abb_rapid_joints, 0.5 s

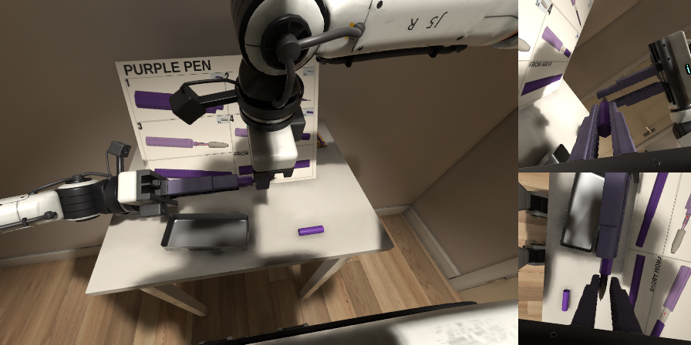R joints 110 24 -91 117 -82 89 3, 380 -48 137, 20 0 -98, 98 0 20, 18. L joints 80 58 -109 114 17 37 113, 378 8 132, 0 -100 0, -45 0 89, 15. Torso joints 329. Base. Head -8 50. Camera 146 -11 433, 64 -9 -77, -14 -99 0
T_ROB_R: MoveAbsJ [110.0,24.0,-90.9,117.0,-81.7,88.7,3.0], vmax, fine, tool0;
T_ROB_R: g_MoveTo 17.8;
T_ROB_L: MoveAbsJ [79.9,58.0,-109.5,113.8,17.1,37.1,112.8], vmax, fine, tool0;
T_ROB_L: g_MoveTo 15.3;
Set_torso [328.9];
Set_base [0.0,0.0,0.0];
Set_head [-8.0,50.1];

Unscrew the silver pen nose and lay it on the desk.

T_ROB_R: MoveAbsJ [108.1,23.7,-90.0,110.9,-76.4,90.4,-2.4], vmax, fine, tool0;
T_ROB_L: MoveAbsJ [66.1,59.4,-92.7,113.8,2.3,35.6,62.8], vmax, fine, tool0;
T_ROB_L: g_MoveTo 8.4;
Set_base [0.0,0.1,0.0];
